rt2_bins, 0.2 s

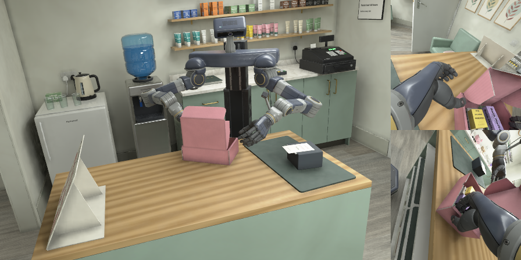R 492 -111 918, 25 2 -97, -6 100 0, 3, tips 16 41 121, 20 60 124, 4 59 123, -13 57 121, -28 59 110. L 606 174 1006, 17 -86 -47, -98 -20 0, 64, tips 15 -7 124, 21 -86 125, 4 -86 125, -13 -86 121, -27 -88 109. Base. Camera 1919 463 1555, -87 -34 -35, -33 94 -8

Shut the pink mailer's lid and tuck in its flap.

0 128 128 130 128 128 128 255 127 123 131 128 131 130 128 129 129 128 128 128 128 128 128 129 127 133 133 129 124 79 128 131 128 128 125 128 128 125 128 128 124 128 128 125 127 128 128 128
